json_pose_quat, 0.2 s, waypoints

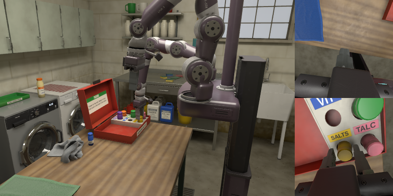R 463 -247 77, 1 0 -100, -14 -99 0, 43. L 297 263 418, 10 1 -100, 0 -100 -1, 0. Base. Camera -22 1025 623, 31 -91 -29, -95 -32 1
{"right": {"position": [0.463, -0.247, 0.077], "rotation": [0.001, -0.998, 0.068, -0.003], "gripper": 0.043}, "left": {"position": [0.297, 0.263, 0.418], "rotation": [0.004, -0.999, -0.001, -0.050], "gripper": 0.000}, "base": [0.000, 0.000, 0.000]}

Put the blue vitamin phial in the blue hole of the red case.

{"right": {"position": [0.463, -0.246, 0.082]}}
